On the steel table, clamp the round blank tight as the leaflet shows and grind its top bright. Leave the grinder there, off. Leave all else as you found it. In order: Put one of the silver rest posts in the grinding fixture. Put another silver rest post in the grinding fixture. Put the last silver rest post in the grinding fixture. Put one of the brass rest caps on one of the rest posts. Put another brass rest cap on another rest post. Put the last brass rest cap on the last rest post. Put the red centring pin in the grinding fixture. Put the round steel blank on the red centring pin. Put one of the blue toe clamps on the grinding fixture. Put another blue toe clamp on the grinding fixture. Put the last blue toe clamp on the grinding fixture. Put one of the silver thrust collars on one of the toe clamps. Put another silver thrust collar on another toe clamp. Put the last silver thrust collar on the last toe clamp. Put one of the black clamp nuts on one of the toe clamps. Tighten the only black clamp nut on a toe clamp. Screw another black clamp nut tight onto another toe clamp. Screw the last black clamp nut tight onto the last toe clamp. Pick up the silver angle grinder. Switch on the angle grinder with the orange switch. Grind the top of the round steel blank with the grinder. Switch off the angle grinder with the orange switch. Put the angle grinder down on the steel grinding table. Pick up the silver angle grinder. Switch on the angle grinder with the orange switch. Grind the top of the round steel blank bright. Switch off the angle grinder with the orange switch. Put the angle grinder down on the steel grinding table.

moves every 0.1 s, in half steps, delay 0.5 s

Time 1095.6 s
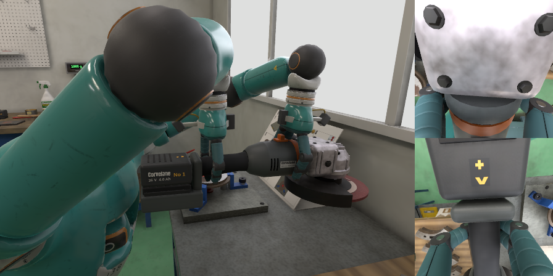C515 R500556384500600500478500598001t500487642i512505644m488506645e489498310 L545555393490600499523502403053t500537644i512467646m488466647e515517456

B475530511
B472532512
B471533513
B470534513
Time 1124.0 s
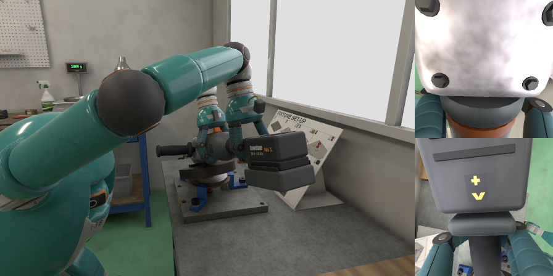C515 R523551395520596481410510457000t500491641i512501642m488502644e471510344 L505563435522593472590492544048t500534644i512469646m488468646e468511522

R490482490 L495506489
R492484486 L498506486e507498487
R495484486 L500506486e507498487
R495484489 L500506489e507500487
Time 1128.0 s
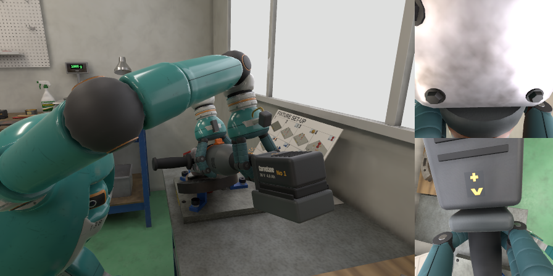C515 R526555377524594476411512457000t500491642i512501642m488501644e467512333 L508566417526591468589490545046t500533643i512469645m488469646e474511509

R504484496 L511506497e504504493
R506484497 L511506497e506506494
R504484499 L510506499e504506496
R504482499 L511506500e504506496
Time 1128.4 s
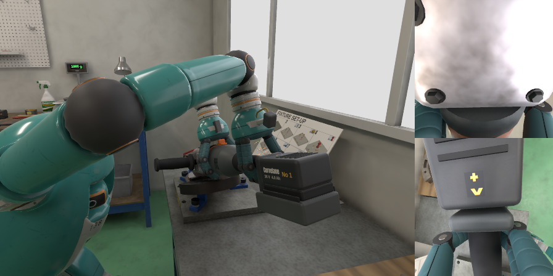C515 R527555375524594476410512457000t500491642i512501642m488501644e467513332 L509566415526591468589490545046t500533643i512469645m488469646e475511507

R504482499 L511506500e504506496
R507482499 L513506499e504506496
R507484499 L513506499e506508494
R507484499 L514506500e504506496
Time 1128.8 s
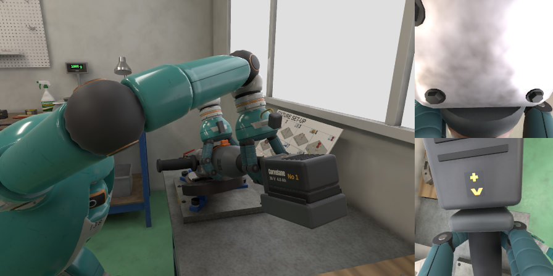C515 R530555374524594476410512457000t500491642i512501642m488501644e467513332 L512566414526591468589490545046t500533643i512469645m488469646e476511505

R508482500 L514506500e504506496
R507484502 L513506502e506508494
R507484502 L513506502e506510497
R508484500 L516506502e506510497
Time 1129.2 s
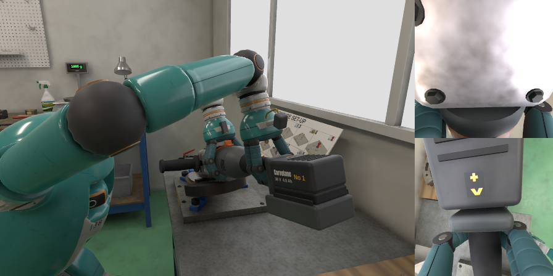C515 R532555373524594476410512457000t500491642i512501642m488501644e468514333 L514566413526591468589490545046t500533643i512469645m488469646e477512503

R510482502 L516506502e506508494
R510482502 L517506503e504506496
R510484502 L517506503499504499500e504506496
R511484503 L518506505e506510497
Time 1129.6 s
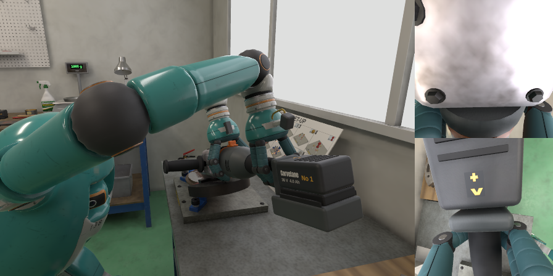C515 R534555372524594476410512457000t500491642i512501642m488501644e468514334 L516566412526591468589490545046t500533643i512469645m488469646e477512502

R513480505500500500500 L517502506501504499500e506510497
R508470506506500503500 L511480509507504502500e503498486
R501460504511500506500 L504460510511504506500e498486477
R494464497508502506500 L507464516510502502500i500520496e496486484
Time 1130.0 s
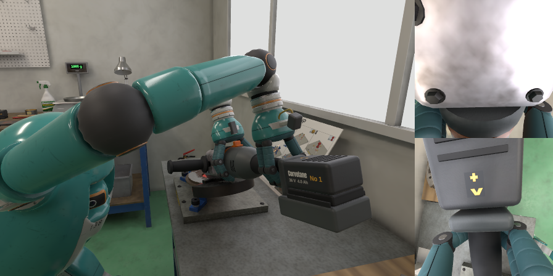C515 R537555371524594476410512457000t500491642i512501642m488501644e469514335 L519566411526591467589491545046t500533643i512469645m488469646e478513501

Rt500517491i500491496m500486493 Le497494500
L493484507499502501500
hold
hold
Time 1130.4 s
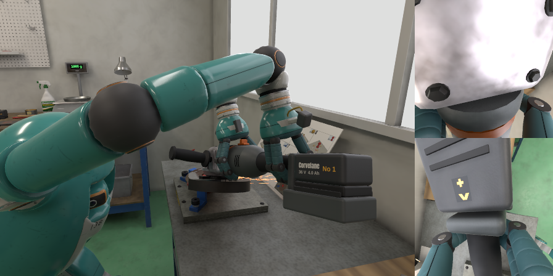C515 R541553373522595479411511457000t500488643i512499642m488500643e471514338 L521563411523593470590492544049t500531644i512464645m488467646e479514498

hold
R491490503506498492500 L491480517504498493500
R486490511510496482500 L485478528509498483500
R481490515513496479500 L482478531510498479500
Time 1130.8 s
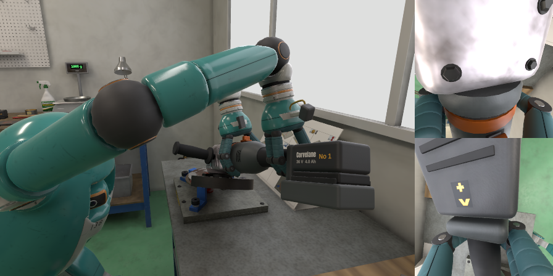C515 R540551373520596481410511458000t500490642i512499642m488500643e471513340 L523562412523593472590491543049t500533644i512466646m488467646e479512496

R481492515513496479500 L482480531510496479500e480470514
R484494515513496479500 L482480531512496478500e478470512
R484498512512496481500 L484482529512498481500e481476512
R489504505507498487500 L488496519506500489500e490488510
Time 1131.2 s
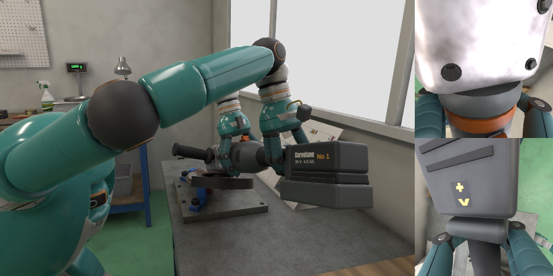C515 R540551374525595483411516457000t500490642i512499642m488500643e470513338 L523562414527593475589486544049t500533644i512466646m488467646e478512497

R493510498502500496500 L493508510499500496500e498500510
R496506496496500496500 L494512506493500496500e502508514
R494496494492500494500 L494510503490500493500e501508518
R487486495493500496500 L491506505493500496500e500506514
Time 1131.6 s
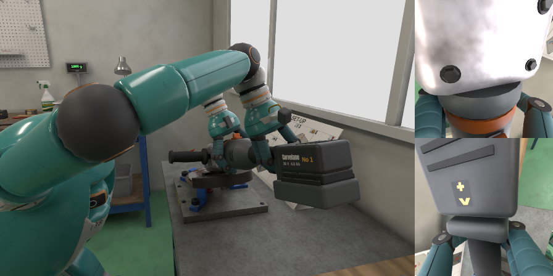C515 R537551379541591493416534457000t500490642i512499642m488500643e466514329 L520561419543589484584467544049t500533644i512466646m488467646e474506499

R483484500497500497500 L488504511e498502510
R484484501 L490502512e497500508
R486484500 L493502513e497500508
R486484500 L493502513e498502510
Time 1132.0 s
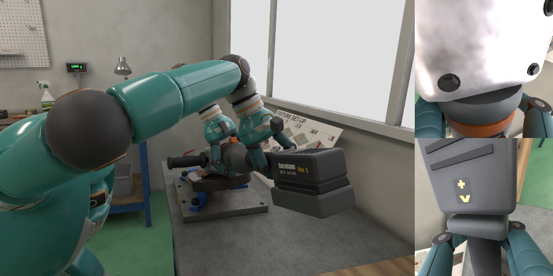C515 R536554380546588492419539456000t500490642i512500642m488500643e464515326 L519564419550585482581462545048t500532643i512467645m488467646e474506502

R486484502 L493502513e498502510
R486484502 L493502515e497502511
R487484504 L494502514e497502511
R489484503 L495502515e497502511
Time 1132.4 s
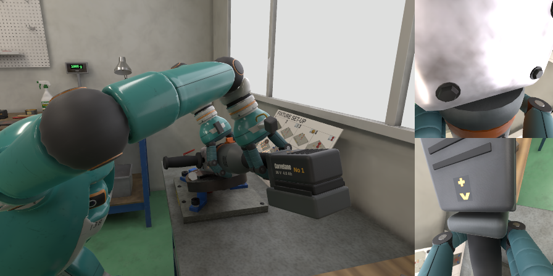C515 R534554380547588491419539456000t500490642i512500643m488500643e464515325 L517564419550585482581463546048t500532643i512467645m488467646e473505503

R487484504 L495502515e498502513
R489484505 L495502515e498502513
R490484504 L495502515e497502511
R491486505 L497504517e497504514
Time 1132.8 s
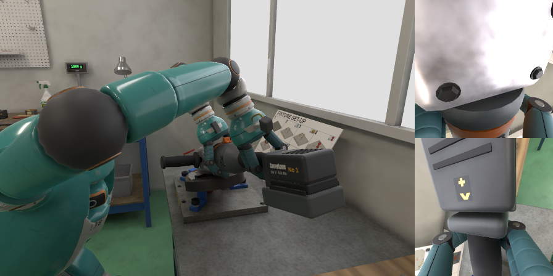C515 R532554381547588491419539456000t500490642i512500643m488500643e463515325 L515564420550585482581463546048t500532643i512467645m488467646e473505504

R491484505 L497502517e497504514
R490484507 L497502517e497502514
R490484507 L497502517e497502514
R491484505 L498502518e497504514
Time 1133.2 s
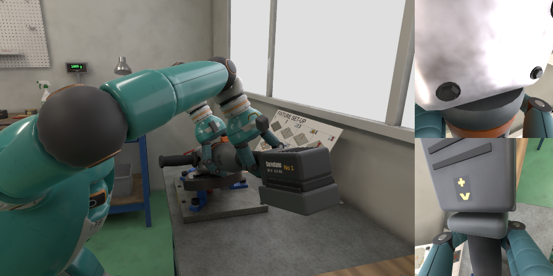C515 R531554382547588491419539456000t500491642i512500643m488500643e463514325 L514564422550585482581463546048t500532643i512467645m488467646e472505505

R493486507 L500502517e497504514
R493486507 L500502517e497504514
R493484507 L499502520e497504514
R494484508 L499502520e497504514
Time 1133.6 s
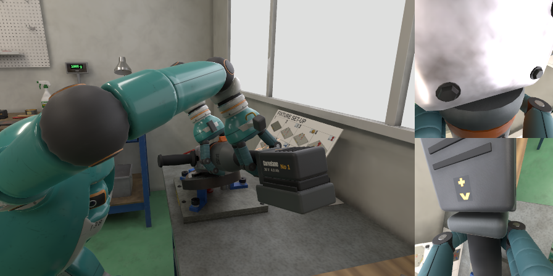C515 R530554384547588491419539456000t500491642i512500643m488500643e464514326 L513564423549585482581463546047t500532643i512467645m488467646e471504506

R494484508 L499502520e498506516
R495486510 L502502520e497506517
R497484508 L502498520e495504513
R498472504506500503500 L501478518506502506500e493494504
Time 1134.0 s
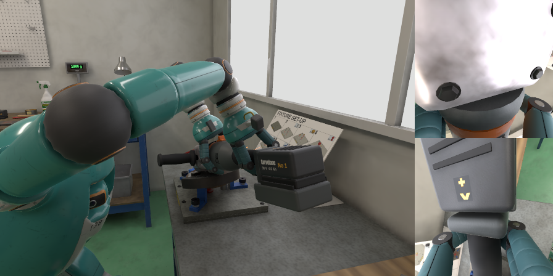C515 R529554385547588491419539456000t500491642i512500643m488500643e464514327 L512564425550585482581463546047t500532643i512467645m488467646e471504508

R497460500510500507500 L500456514511502509500i500519497e497492494
R497468494507500504500 L497458508e499496496
L491474505e497498500
R496490493501500501500 Le497498503
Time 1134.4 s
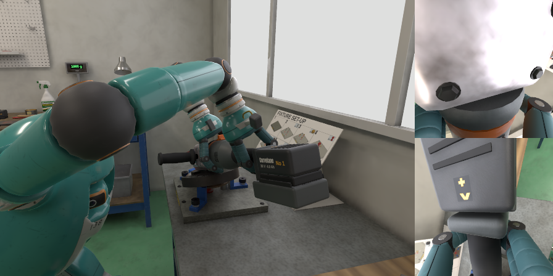C515 R529554388547588491419539456000t500490642i512500643m488500643e465513329 L512564427550585482581463546047t500532643i512467645m488467646e470505511

R497490494 L494484506
hold
hold
hold
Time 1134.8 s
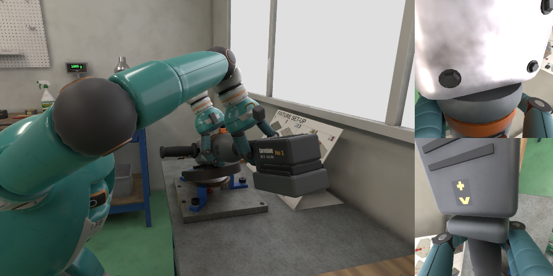C515 R529550389544590495418538457000t500491642i512499642m488500643e465513329 L513560429547587486582463543048t500532643i512466646m488467646e470504510

hold
hold
hold
hold
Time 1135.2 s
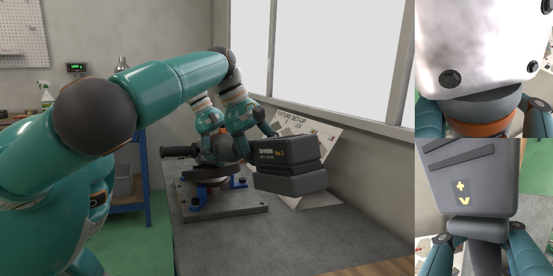C515 R529550389544590496418538457000t500491642i512499642m488500643e465512329 L513560429547587486582463543048t500532643i512466646m488467646e470504510

hold
hold
hold
hold
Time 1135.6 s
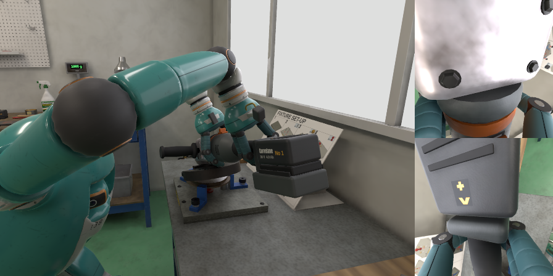C515 R529550389544590496418538457000t500491642i512499642m488500643e465512329 L513560429547587486582463543048t500532643i512466646m488467646e470504510

hold
hold
hold
hold
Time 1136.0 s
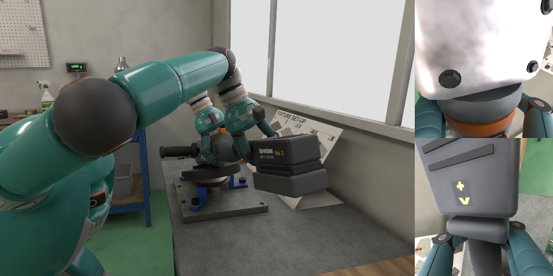C515 R529550389544590496418538457000t500491642i512499642m488500643e465512329 L513560429547587486582463543048t500532643i512466646m488467646e470504510

hold
hold
hold
hold
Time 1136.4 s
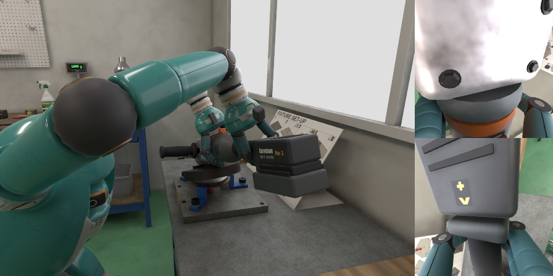C515 R529550389544590496418538457000t500491642i512499642m488500643e465512329 L513560429547587486582463543048t500532643i512466646m488467646e470504510

hold
hold
hold
hold
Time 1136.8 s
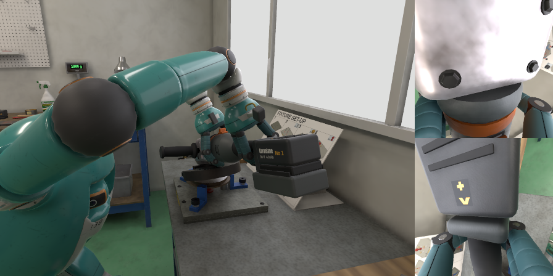C515 R529550389544590496418538457000t500491642i512499642m488500643e465512329 L513560429547587486582463543048t500532643i512466646m488467646e470504510

hold
hold
hold
hold
